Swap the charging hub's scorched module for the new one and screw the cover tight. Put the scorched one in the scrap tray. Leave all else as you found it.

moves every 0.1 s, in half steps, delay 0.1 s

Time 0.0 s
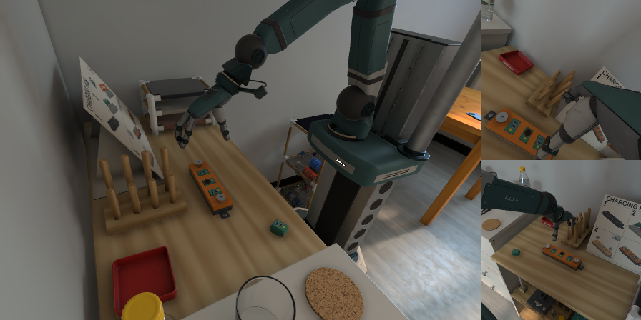C535 R484583391500600500408500461096t515488623i521606624m504606625e581488435

hold
Rm500498500
Ri498500500m500481499
Ri496500500m500456485
Ri495500500m501445462
Rm502460457
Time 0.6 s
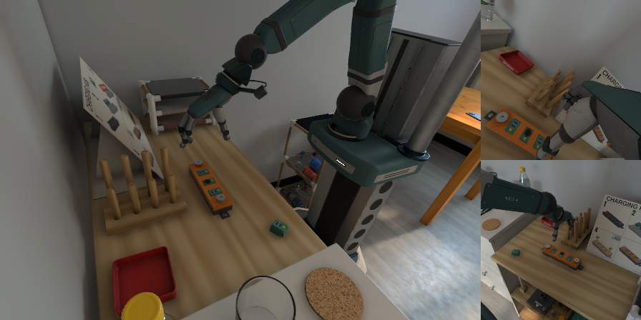C535 R484583391500600500408500461085t515488623i518605624m504571617e581488435

Ri498500500m502483470
hold
Rm500499494
Rm500500495
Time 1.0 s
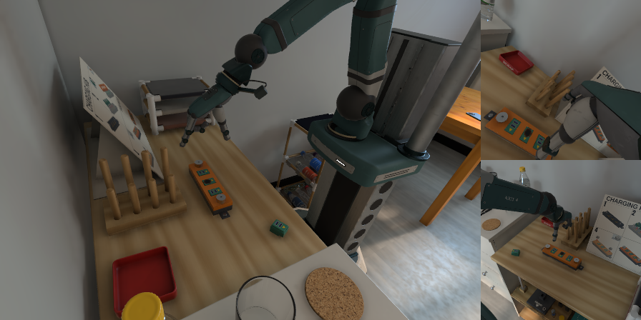C535 R484583391500600500408500461072t515488623i516605624m506543579e581488435

R500496500
R500486500e500486500
R500470500e500470500
R500458500e500458500
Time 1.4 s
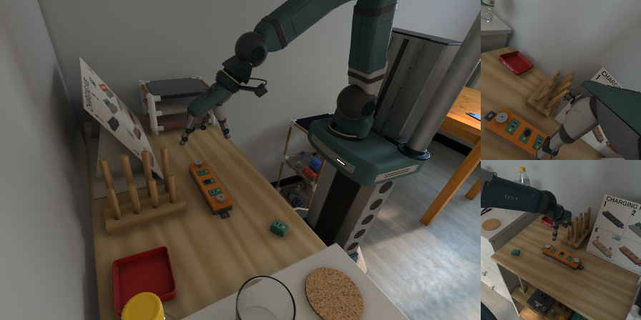C535 R484581391500600500408500461072t515488623i516605624m506544574e581487435

R500448500e504456502
R500448500e504456502
R500452500e502456500
R500458500e500456500
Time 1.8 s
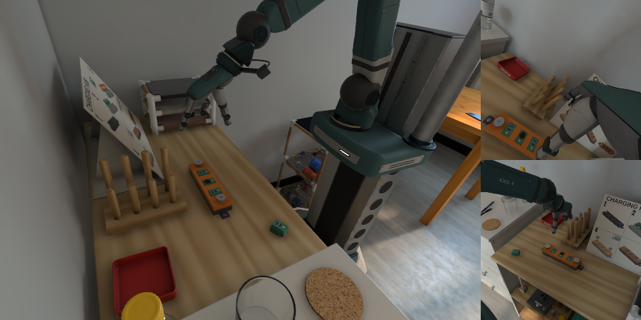C535 R484570391500600500408500461072t515488623i516605624m506544574e582478435

R500458500e498456500
R500456500e500456500
R500456500e500456500
R500458500e500456500
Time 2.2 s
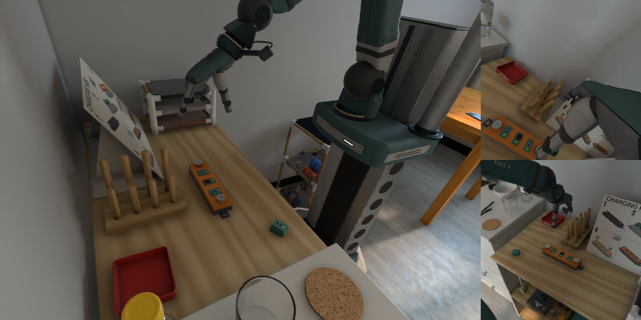C535 R484561391500600500408500461072t515488623i516605624m506544574e582469435

R500458500e500456500
R500458500e500456500
R500460500e498456500
R500468500e494456497
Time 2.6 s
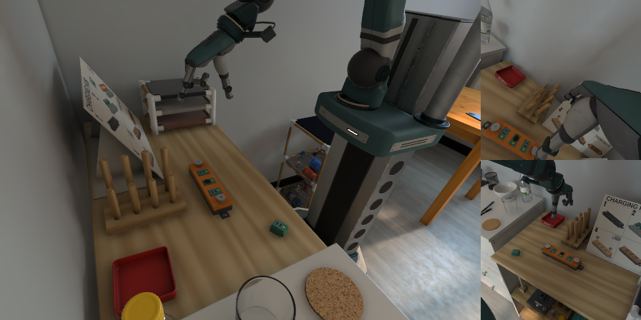C535 R484553391500600500408500461072t515488623i516605624m506544574e582460435

R500482500e494472497
hold
hold
hold
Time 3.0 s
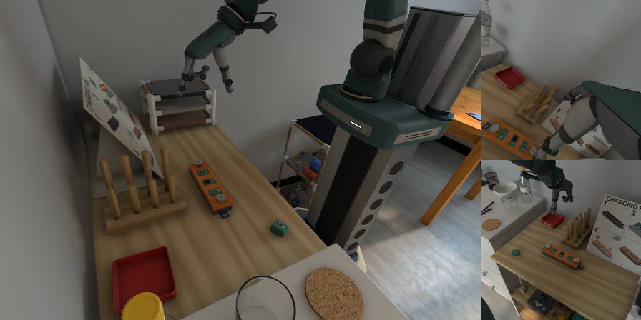C535 R484550391500600500408500461072t515488623i516606624m506544574e581454435

hold
R500502502t500501500i500499500
R493518511497502508500t500512501i500489501
R487540525494506515500t500512501i500487501
R480564538492510523500t500514501i500485501
